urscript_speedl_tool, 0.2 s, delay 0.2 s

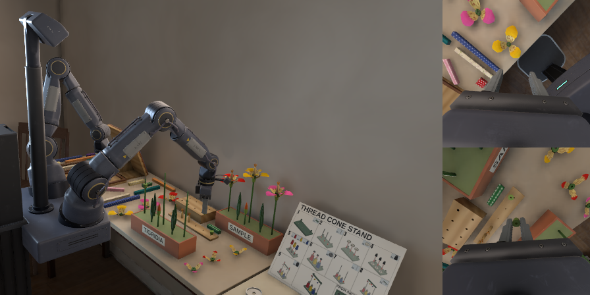R -7 791 1597, 0 100 0, -3 1 -100, 16. L -462 743 1719, 10 99 -1, -13 0 -99, 56. Base. Camera 925, 2 30 95, 100 -8 0

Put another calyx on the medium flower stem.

speedl(in_tool([-0.015, 0.100, -0.220, -0.03, 0.01, -0.27]), a=5) # right
rq_move(226) # right
speedl(in_tool([0.000, 0.000, 0.000, 0.00, 0.00, 0.00]), a=5) # left
rq_move(124) # left
set_base([0.000, 0.000, 0.00])
